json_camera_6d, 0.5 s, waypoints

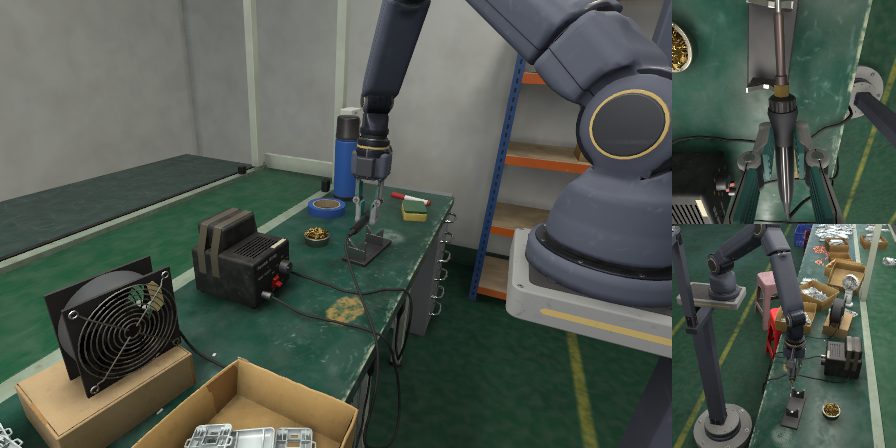R 64 -18 795, -6 93 35, 93 18 -33, 17. Camera 419, 3 -92 -39
{"arm": {"position": [0.064, -0.018, 0.795], "rotation": [0.372, -0.308, 0.876, 0.926, 0.180, -0.331], "gripper": 0.017}}

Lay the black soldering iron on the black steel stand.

{"arm": {"position": [0.074, -0.009, 0.865], "rotation": [0.519, -0.274, 0.809, 0.852, 0.233, -0.468], "gripper": 0.001}}
